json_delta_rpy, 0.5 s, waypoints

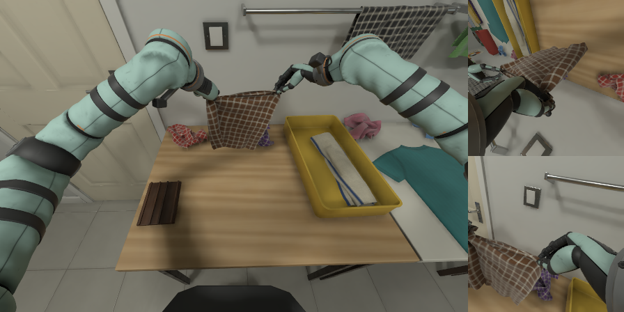R 622 -133 313, 7 59 -80, 99 8 14, 0, tips 14 40 102, 19 49 105, 4 44 103. L 619 91 313, 83 33 -46, -10 89 45, 0, tips 14 -41 103, 18 -46 107, 4 -31 101. Base. Head 0 40. Camera 149 -1 558, 67 0 -74, 0 -100 0

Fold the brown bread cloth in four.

{"right": {"position": {"x": 0.3, "y": -2.9, "z": -0.8}, "rotation": {"roll": -0.3, "pitch": 0.1, "yaw": -0.2}, "thumb": {"thumb_x": 2.8, "thumb_y": 25.4, "thumb_z": -16.0}, "index": {"index_x": -2.7, "index_y": -21.8, "index_z": -10.8}, "middle": {"middle_x": 0.3, "middle_y": -5.2, "middle_z": -2.9}}, "left": {"position": {"x": 0.9, "y": 2.9, "z": -1.4}, "rotation": {"roll": 16.8, "pitch": -4.0, "yaw": -14.6}, "thumb": {"thumb_x": 2.8, "thumb_y": -26.8, "thumb_z": -17.3}, "index": {"index_x": -3.4, "index_y": 28.2, "index_z": -15.1}, "middle": {"middle_x": 0.9, "middle_y": 4.6, "middle_z": -3.7}}, "base": {"forward": 0.0, "left": 0.2, "turn_left": 0.0}, "head": {"pan": 0.0, "tilt": 0.4}}
